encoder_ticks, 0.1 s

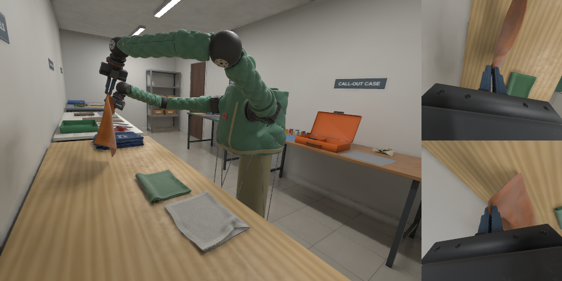R joints 82 65 -70 108 77 -72 -22, 835 -388 1084, 52 17 -84, -79 46 -40, 3. L joints 118 23 -102 87 110 -70 151, 857 -66 1240, 25 -27 -93, -97 -1 -26, 5. Torso joints 630. Base. Camera 984 1009 1264, -55 -80 -24, -83 55 6
2977,2788,1252,3273,2920,1227,1793,3,3395,2306,886,3036,3299,1252,3765,5,630,0,0,2048

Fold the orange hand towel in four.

2997,2774,1249,3225,2955,1171,1689,0,3371,2305,889,3035,3293,1269,3762,0,630,0,0,2048
